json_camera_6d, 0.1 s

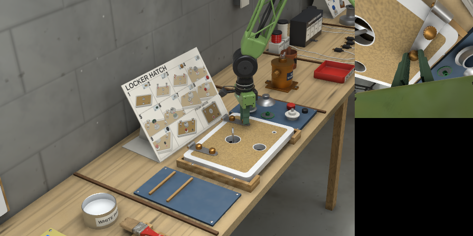R 252 16 1853, 6 87 49, -18 -47 86, 21. Base. Camera 979, -7 -87 -48
{"arm": {"position": [0.252, 0.016, 1.853], "rotation": [-0.982, 0.142, -0.123, -0.177, -0.471, 0.865], "gripper": 0.021}, "base": [0.000, 0.000, 0.000]}

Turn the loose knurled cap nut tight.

{"arm": {"position": [0.252, 0.016, 1.853], "rotation": [-0.994, 0.098, -0.043, -0.085, -0.482, 0.872], "gripper": 0.036}, "base": [0.000, 0.000, 0.000]}
